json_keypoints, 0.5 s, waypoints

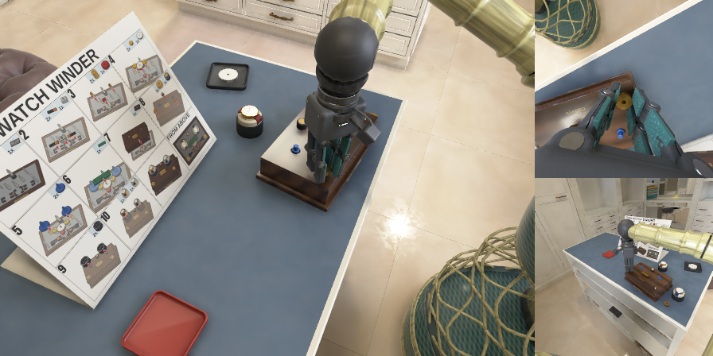R 669 0 96, 0 1 -100, 91 42 0, 22. Base. Camera 768 518 653, 0 -65 -76, -100 -4 3
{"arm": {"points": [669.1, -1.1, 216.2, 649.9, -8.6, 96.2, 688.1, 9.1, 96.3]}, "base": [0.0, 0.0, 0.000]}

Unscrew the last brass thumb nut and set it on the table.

{"arm": {"points": [744.7, -42.9, 235.4, 730.3, -40.8, 115.4, 759.6, -42.1, 115.4]}}
